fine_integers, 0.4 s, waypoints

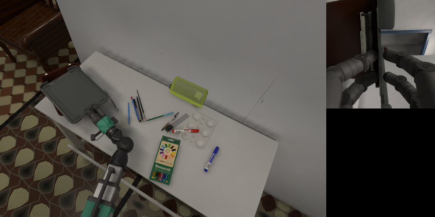R 203 712 124, -52 85 0, 0 0 100, 6, tips 18 -11 147, 18 11 147, -18 11 147, -18 -11 147. Camera 362 119 1025, 17 50 -85, 97 -24 5
20297,71183,12407,5429,-19083,-19132,637,1804,-1104,14680,1842,1133,14673,-1842,1099,14697,-1842,-1110,14684

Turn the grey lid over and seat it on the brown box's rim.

20300,71180,12403,5427,-19079,-19136,48,1803,-112,14397,1842,-62,14296,-1842,-96,14277,-1842,104,14265
